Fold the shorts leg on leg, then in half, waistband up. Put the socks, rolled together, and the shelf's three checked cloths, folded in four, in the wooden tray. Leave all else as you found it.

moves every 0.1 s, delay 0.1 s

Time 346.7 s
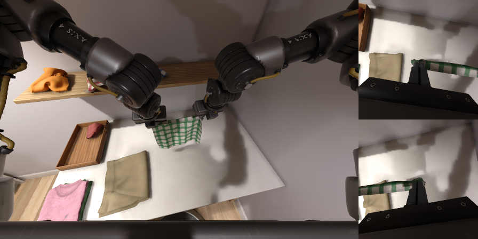C548 R528599346490590542597500525002e590511319 L476600336494590543599501512002e433500316 E500548

hold
R502502494499501500500 L501501494499500500500
R503504487498501499500 L503503487498500500500
R504506481497500499500 L504506480496500499500e509498498
R504509478496500499500 L505509477495499499500
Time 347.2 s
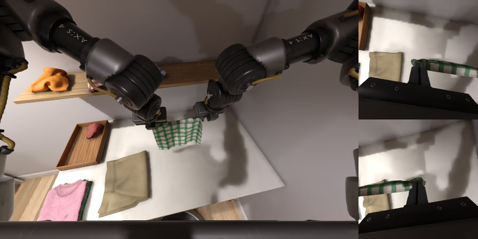C548 R528600344490591541597500524002e590511319 L476600334495591542599501512002e434500316 E500548

R504511480495501499500 L505510480495499499500
R503512483495501499500e496501502 L504511484495500499500
R502513488495501499500 L502513488495500499500
R501514492495501499500 L501514492496500499500
R500515496496501499500 L501515496497500500500
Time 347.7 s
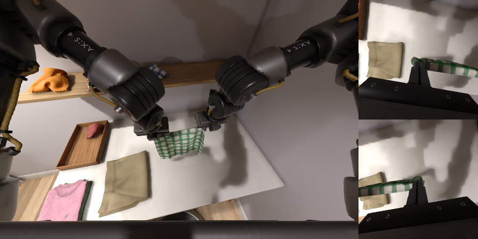C548 R530606334492594533597500522002e588514321 L478607324496594533599500512002e438504318 E500548

R500515499 L501515500498500500500
R500517503499500500500 L500517504
R499518506 L499518506
R498517508501500500500 L498516508
R498514510 L497514510501500500500
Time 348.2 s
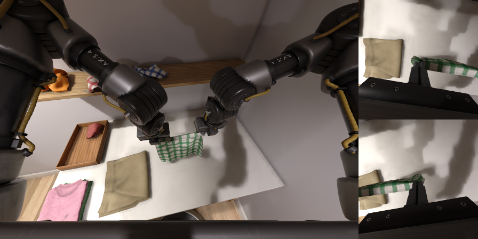C548 R530615334493595530598500522002e587520324 L478615325496595531599500512002e438511322 E500548

R497512512502501500500 L497512512502499500500
R497510514502501501500 L497510514503499500500
R497510516502500501500 L497509516
R497509517502500501500 L497509517502500500500
R497509518503501501500 L496509518502499500500
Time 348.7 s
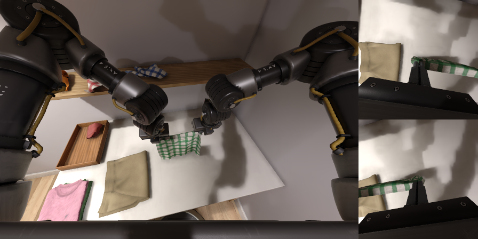C548 R529622342493594533598500521002e586528326 L477622333496594533599500513002e435519326 E500548

R496508518e496507502 L496509518503499500500
R496509517502501500500 L497509517e498507502
R497509517502500500500 L497509517502500500500
R497509516502500501500 L497508516502500500500
R497510516502501501500 L497510515502499500500
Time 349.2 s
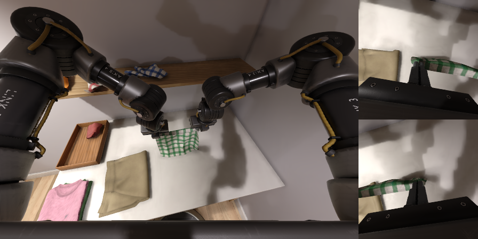C548 R527627352493593536598500521002e585533328 L475627342495593537599500514002e433524327 E500548

R497510516502501500500 L497510516
R497509516502500500500 L496510516502500501500
R497509516502500501500 L496510515
R497509516502500501500 L497510515502500500500
R497510515502500500500 L498509516
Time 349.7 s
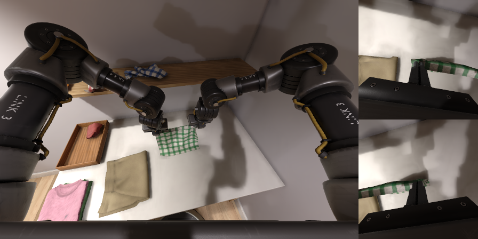C548 R525632360492592539598500520002e584538329 L474632350494592539599500514002e432528328 E500548

R497510515502501500500 L497509515502499500500
R497510516 L496509516
R497510516502500501500 L497510515502500500500
R496509516 L497510515
R497510515502500500500 L497510516502500500500
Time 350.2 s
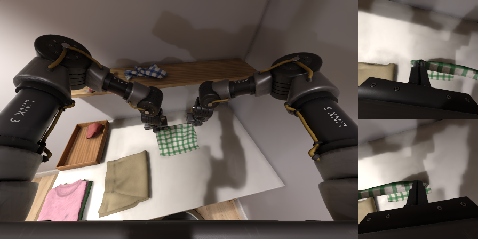C548 R524638369492590542598500519002e581545330 L472638359494591542599500515002e430535330 E500548

R497510515 L497510515e493517502
R497510515502501500500 L497510515502499500500e493519502
R497510515 L496510515
R497510515502500501500 L497510516502500500500
R497510515 L497510515
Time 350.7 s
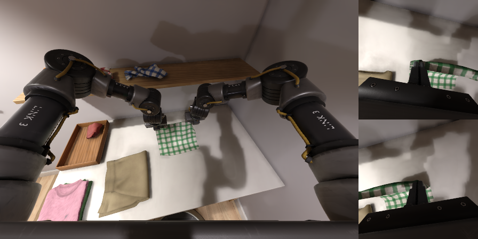C548 R522644378492589544598500519002e578550331 L470644368493589544599500516002e428543331 E500548

R498510515 L497510515
R497510516501500500500 L497511515501500500500
R497511516502500500500e489508501 L497511515e498515501
R496510515e493503501 L497510515502500500500e497518500
R497509514e492508500 L496510514e497515500
